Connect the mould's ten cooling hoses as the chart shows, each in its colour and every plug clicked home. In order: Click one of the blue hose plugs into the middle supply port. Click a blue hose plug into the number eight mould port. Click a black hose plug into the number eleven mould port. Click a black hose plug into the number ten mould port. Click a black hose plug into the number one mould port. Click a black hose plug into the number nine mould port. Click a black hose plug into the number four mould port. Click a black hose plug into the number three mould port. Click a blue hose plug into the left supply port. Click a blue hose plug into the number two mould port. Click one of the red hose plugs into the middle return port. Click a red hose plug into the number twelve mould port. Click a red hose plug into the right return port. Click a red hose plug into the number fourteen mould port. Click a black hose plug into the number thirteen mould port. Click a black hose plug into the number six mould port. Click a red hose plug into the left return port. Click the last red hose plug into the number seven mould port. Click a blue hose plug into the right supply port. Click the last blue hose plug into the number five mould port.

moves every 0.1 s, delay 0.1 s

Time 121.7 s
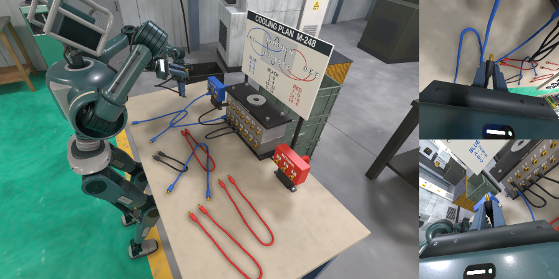C542 R467630509585539535515545412017e452569435 L460674529509591460560463429016e389612580

B500480500
B501474500
B501470500
B501467500
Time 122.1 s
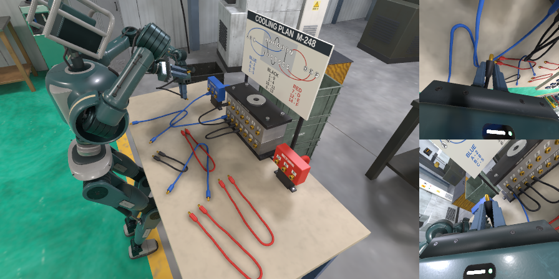C542 R470630502585539535515545412017e455569428 L464674522509591460560463429016e392612573

B500466500
B500466500
B500468500
B501472500
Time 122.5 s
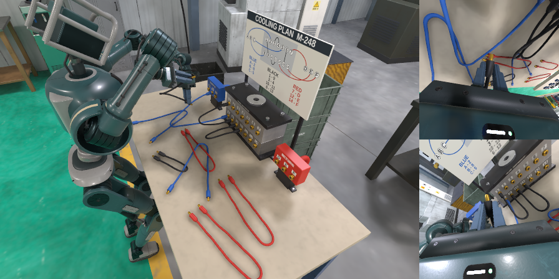C542 R477630489585539535515545412017e462569415 L470674509509591460560463429016e399612560

B501478500
B500484500
B500490500
hold
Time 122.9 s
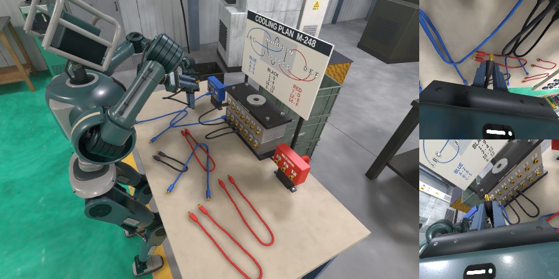C542 R481630480585540535515545412017e466569406 L475674500509591460560463429016e403612551

hold
hold
hold
hold
